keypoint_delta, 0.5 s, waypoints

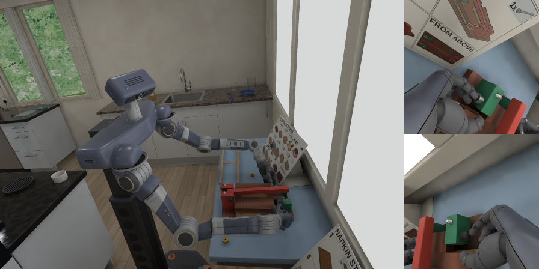R 255 811 793, 0 34 94, 86 48 -18, 19, tips 15 24 125, 14 71 125, 6 44 74, -10 40 66, -21 40 59. L 276 807 977, -7 22 -97, -52 -84 -15, 31, tips 15 -24 124, 24 -71 126, 6 -70 125, -10 -40 66, -21 -39 60. Base. Camera 887, -6 43 90, 99 13 0

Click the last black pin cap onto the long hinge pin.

R512505495491497499477491505t500500500i504485498m500500500r500500500l500500500 L508508502491496503485488497t500500500i500511498m500500500r500499499l500500500 B500499499
